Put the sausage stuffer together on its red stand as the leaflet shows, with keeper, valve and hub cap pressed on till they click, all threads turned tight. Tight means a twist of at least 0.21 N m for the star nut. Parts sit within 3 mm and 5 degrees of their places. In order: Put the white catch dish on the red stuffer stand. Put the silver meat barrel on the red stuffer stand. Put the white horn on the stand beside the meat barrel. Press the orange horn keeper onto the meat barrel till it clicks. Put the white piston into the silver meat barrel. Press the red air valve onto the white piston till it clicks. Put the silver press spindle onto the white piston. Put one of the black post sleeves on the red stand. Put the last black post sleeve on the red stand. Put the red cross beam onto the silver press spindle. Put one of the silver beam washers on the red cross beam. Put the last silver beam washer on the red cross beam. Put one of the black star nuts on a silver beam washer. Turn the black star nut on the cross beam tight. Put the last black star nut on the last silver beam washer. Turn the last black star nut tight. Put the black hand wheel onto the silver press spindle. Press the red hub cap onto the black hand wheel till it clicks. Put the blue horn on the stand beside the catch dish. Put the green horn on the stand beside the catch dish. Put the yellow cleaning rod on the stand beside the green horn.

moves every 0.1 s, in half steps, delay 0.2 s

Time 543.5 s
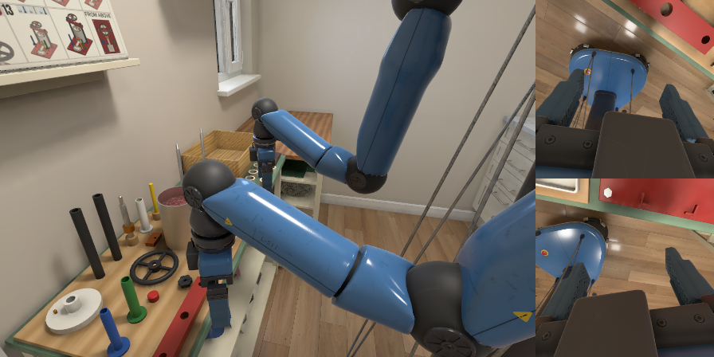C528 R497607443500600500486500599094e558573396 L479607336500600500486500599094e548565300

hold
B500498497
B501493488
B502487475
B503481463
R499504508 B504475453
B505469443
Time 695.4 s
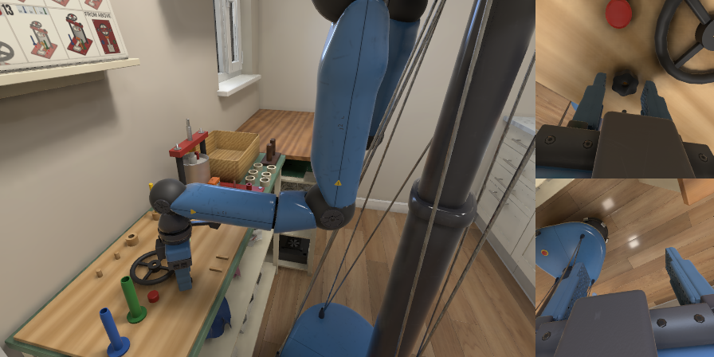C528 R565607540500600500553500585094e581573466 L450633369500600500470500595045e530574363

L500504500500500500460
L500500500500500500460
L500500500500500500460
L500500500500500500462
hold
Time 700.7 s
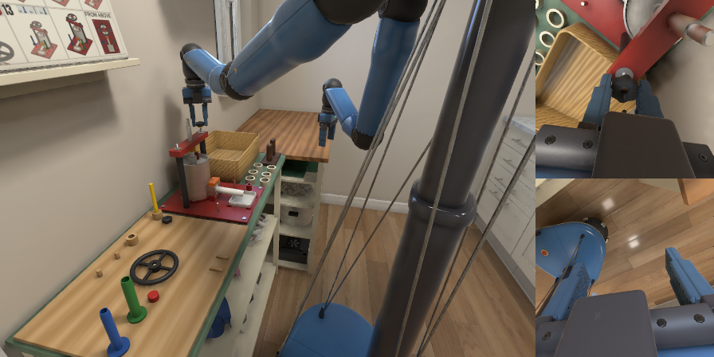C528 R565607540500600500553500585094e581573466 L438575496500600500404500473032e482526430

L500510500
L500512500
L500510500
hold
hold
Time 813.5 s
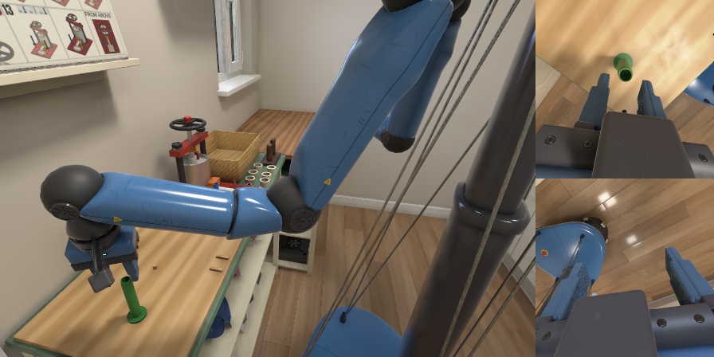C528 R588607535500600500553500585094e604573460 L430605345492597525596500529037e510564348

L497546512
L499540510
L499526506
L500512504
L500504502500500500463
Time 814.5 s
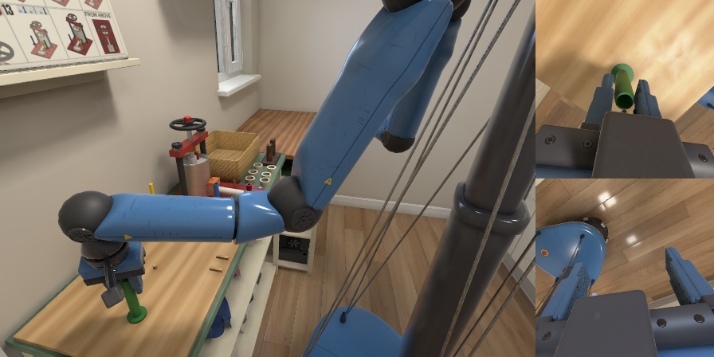C528 R588607535500600500553500585094e604573460 L429617349492597525596500529022e511565350

L500496500
L502482502
L507468511
L521470532
L532476554
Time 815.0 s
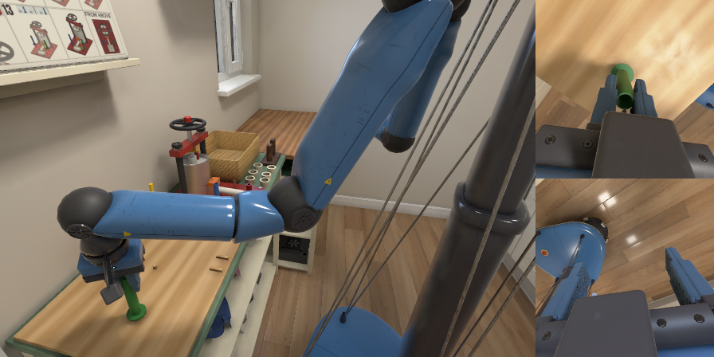C528 R588607535500600500553500585094e604573460 L429615349492597525596500529021e511565350

L544480577
L553480592
L556482600
L555482606
L553484608
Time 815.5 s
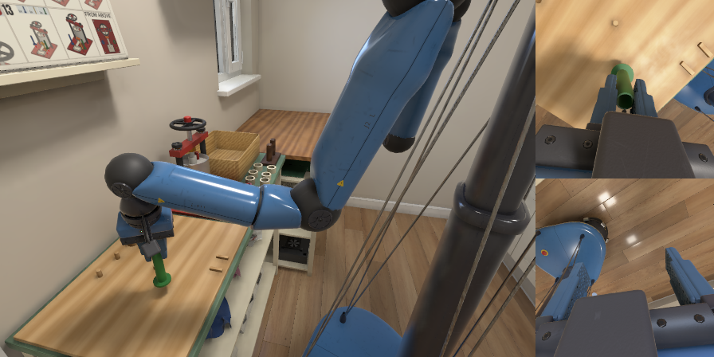C528 R588607535500600500553500585094e604573460 L441608371492597524596501529021e524570357

L551484610
L548484612
L548486612
L544486613
L542488615
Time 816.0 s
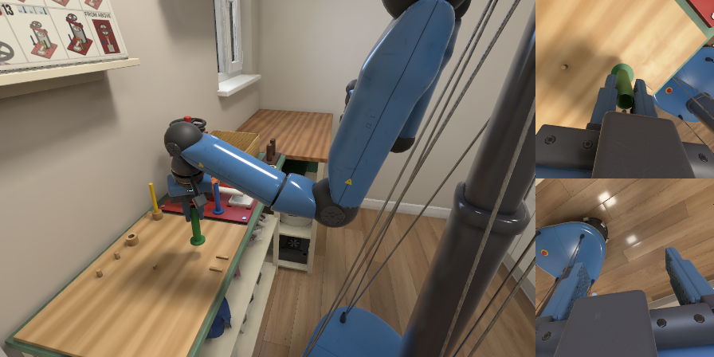C528 R588607535500600500553500585094e604573460 L454604398492597524596500529021e531572362

L538488617
L534488618
L529490620
L527492622
L521492623
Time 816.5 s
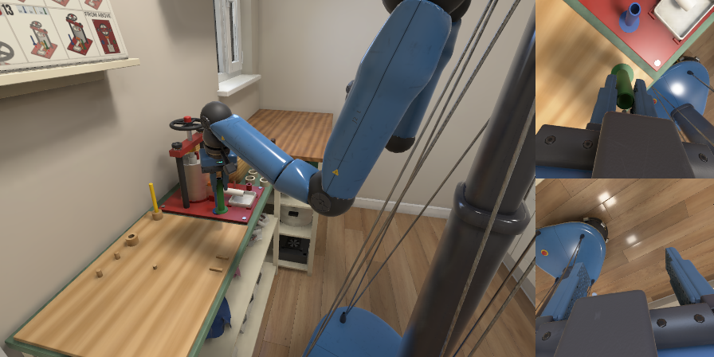C528 R588607535500600500553500585094e604573460 L465601429492597524596500529021e531571370

L517494623
L511498624
L505502621
L498506614
L493510604
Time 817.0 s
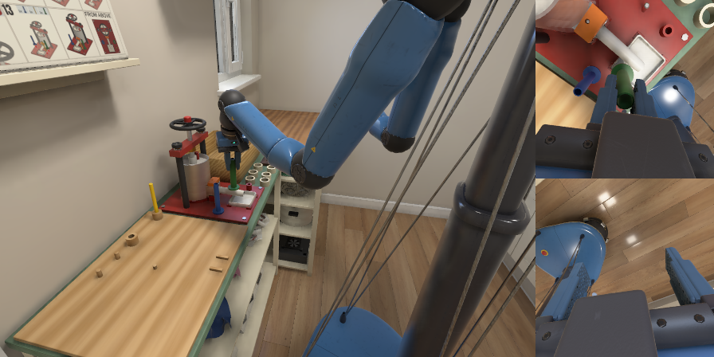C528 R588607535500600500553500585094e604573460 L470600463493597524596500529021e525565387

L487512585
L485516567
L485516549
L486514533
L490508515
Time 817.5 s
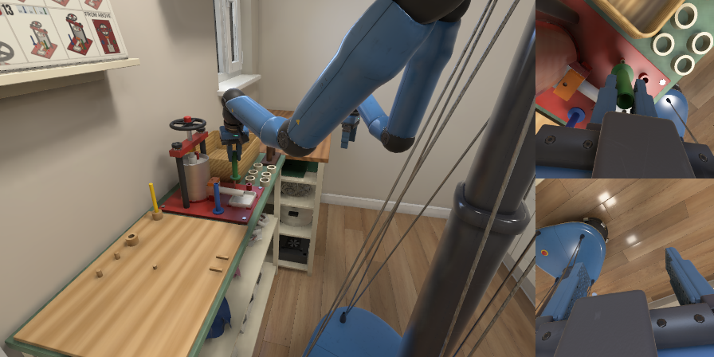C528 R588607535500600500553500585094e604573460 L468604486493597524596500529021e518553405

L496502504
hold
hold
L500502500
L500508500
L500510500
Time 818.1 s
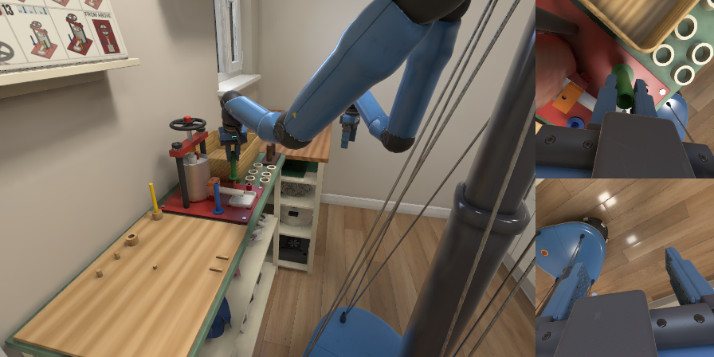C528 R588607535500600500553500585094e604573460 L467606489493597525596500529021e516550408

L500510498
L500510498
L500510498
L500510500
L500510500
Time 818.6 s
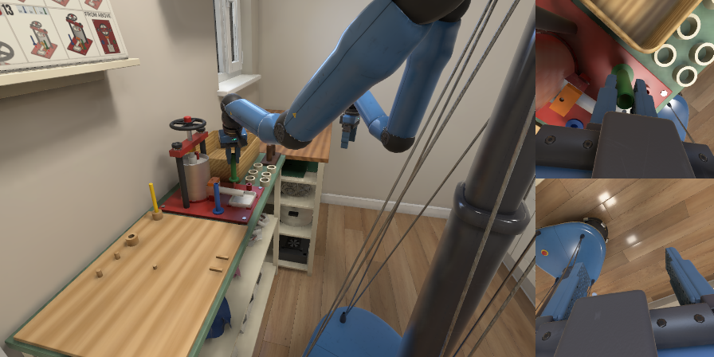C528 R588607535500600500553500585094e604573460 L467608489493597525596500529021e516550408

L500510500
L502510500
L502510500
L500510500
L500510500
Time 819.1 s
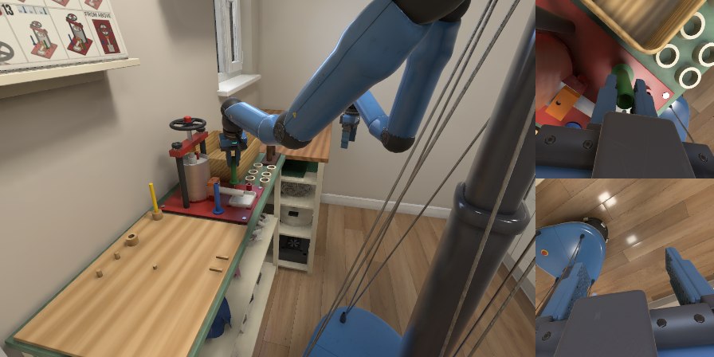C528 R588607535500600500553500585094e604573460 L467611489493597525596500529021e516550408

L500510498
L500510500
L500512500
L500510500
L500510500
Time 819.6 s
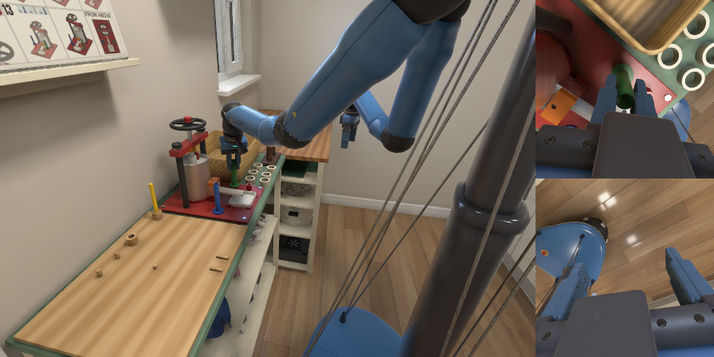C528 R588607535500600500553500585094e604573460 L467614489493597525596500529021e516550409

L500510500
hold
hold
L500500500502500500510
hold
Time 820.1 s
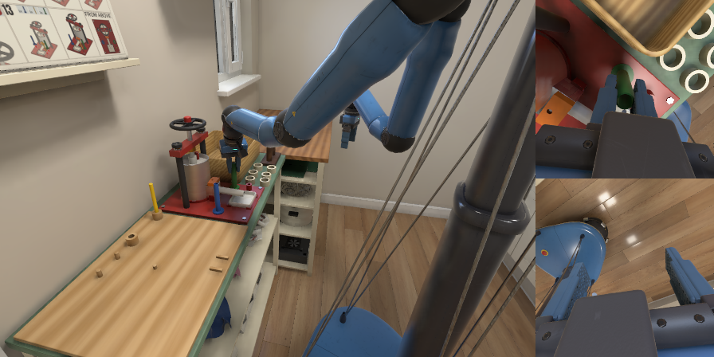C528 R588607535500600500553500585094e604573460 L467617489493597525596500529021e515549409

hold
hold
hold
hold
hold
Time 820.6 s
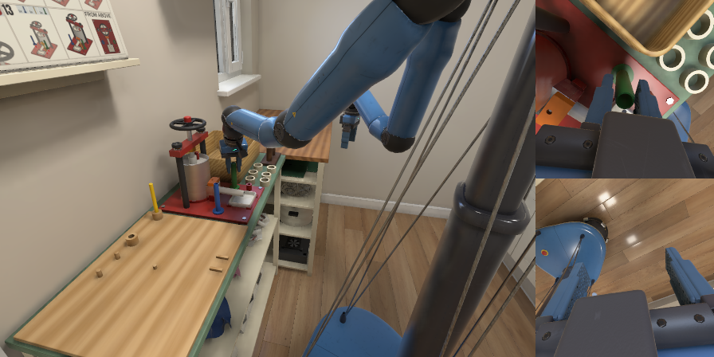C528 R588607535500600500553500585094e604573460 L467617489493596526596500529031e515549409

L501484494
L503462488
L506450485
L504448480500500500497
L500458462498498500500
L494472441498496500500
